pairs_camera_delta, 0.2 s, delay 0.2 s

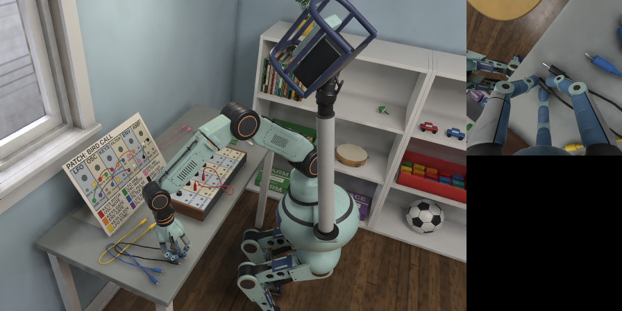R -187 333 1287, 19 83 52, -96 5 27, 12, tips 0 -18 147, 11 5 147, -11 5 147. Base. Camera 1787, 7 -81 -58

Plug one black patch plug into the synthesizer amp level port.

position x=+1 y=+2 z=+2 rotation rx=+0.2 ry=+0.0 rz=+0.0 grip=-12 thumb thumb_x=+0 thumb_y=+0 thumb_z=+0 index index_x=-16 index_y=-6 index_z=-8 middle middle_x=+16 middle_y=-6 middle_z=-9 | base forward=+0 left=+0 turn_left=+0.0
